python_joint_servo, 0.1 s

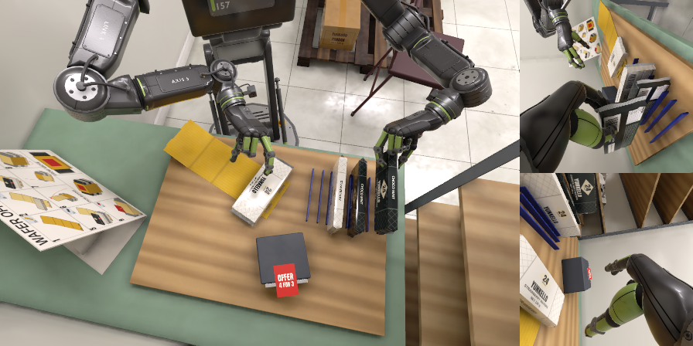R joints 81 28 -115 130 -10 -91 63, 456 -55 172, 73 -29 -62, 60 70 38, 96, tips 15 -10 124, 23 101 126, 7 103 126, -10 40 66, -22 39 60. L joints 27 45 -7 88 99 -80 -120, 526 283 170, 69 -31 -66, 39 92 -3, 17, tips 15 -31 124, 23 -63 125, 6 -63 125, -10 -41 58, -21 -40 53. Torso joints 452. Base. Camera 737 -72 797, -37 5 -93, 20 98 -2
right.servo_j([1.408, 0.496, -2.011, 2.276, -0.172, -1.596, 1.091])
right.gripper.move(0.096)
right.move_thumb(0.015, -0.010, 0.124)
right.move_index(0.023, 0.101, 0.126)
right.move_middle(0.007, 0.103, 0.126)
right.move_ring(-0.010, 0.040, 0.066)
right.move_little(-0.022, 0.039, 0.060)
left.servo_j([0.474, 0.783, -0.129, 1.538, 1.722, -1.396, -2.092])
left.gripper.move(0.017)
left.move_thumb(0.015, -0.031, 0.124)
left.move_index(0.023, -0.063, 0.125)
left.move_middle(0.006, -0.063, 0.125)
left.move_ring(-0.010, -0.041, 0.058)
left.move_little(-0.021, -0.040, 0.053)
torso.move(0.452)
base.move(0.000, 0.000, 0.000)

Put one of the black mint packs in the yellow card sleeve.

right.servo_j([1.406, 0.536, -1.948, 2.209, -0.305, -1.374, 1.257])
right.move_thumb(0.015, -0.009, 0.124)
right.move_index(0.023, 0.103, 0.126)
right.move_middle(0.007, 0.104, 0.126)
right.move_little(-0.021, 0.039, 0.060)
left.servo_j([0.491, 0.726, -0.135, 1.560, 1.836, -1.398, -1.966])
left.gripper.move(0.002)
left.move_thumb(0.019, -0.058, 0.114)
left.move_index(0.021, -0.050, 0.121)
left.move_middle(0.005, -0.050, 0.120)
left.move_ring(-0.010, -0.042, 0.056)
left.move_little(-0.021, -0.041, 0.051)
torso.move(0.451)
